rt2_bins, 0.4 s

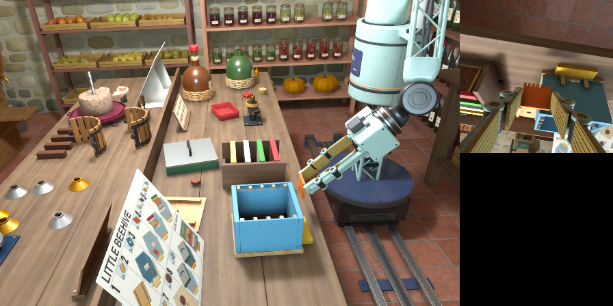R 500 802 117, 74 0 -68, -1 100 -2, 55. Base. Camera 717 1647 706, 1 -86 -50, -100 1 -4

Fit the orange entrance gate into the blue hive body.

0 136 183 121 128 128 128 183 128 128 128
